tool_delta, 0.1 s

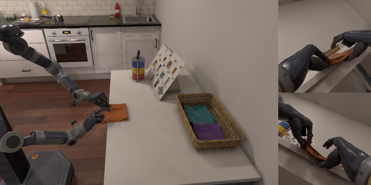R -192 749 874, 87 20 45, 18 -98 9, 60, tips 16 12 126, 23 87 127, 6 87 125, -10 41 61, -21 41 55. L -204 745 953, 75 52 -40, -47 85 24, 0, tips 16 -35 126, 26 -48 125, 9 -51 128, -10 -43 56, -22 -42 51. Base. Camera 1604, 0 55 83, 100 0 0

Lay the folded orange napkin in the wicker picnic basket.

R500501499507504499495t500504499i500497499m500497499r500500498l500500498 L500500500t501473490i495510496m496514492r500500500l500500500 B500500500
